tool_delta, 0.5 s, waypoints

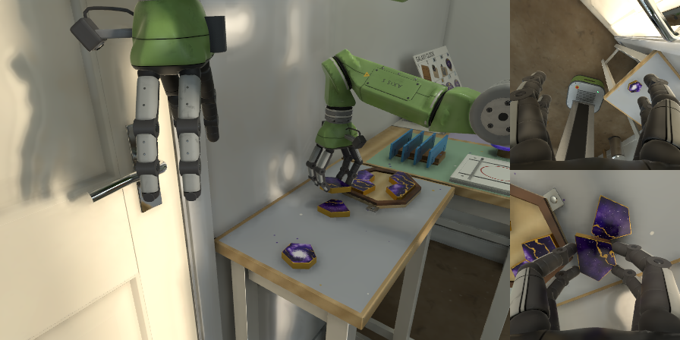R 178 379 773, -1 100 0, -91 -1 -41, 45, tips 19 -31 146, 18 31 146, -18 32 147, -18 -31 146. L -76 140 356, 1 100 0, 2 0 100, 126, tips 18 74 147, 18 -74 147, -18 -74 147, -18 74 147. Base. Camera 432, -1 41 91, 100 2 0

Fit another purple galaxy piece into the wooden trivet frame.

R474373504501500454485t500503499i500496499m500496500r500503500 L500500500 B500500500
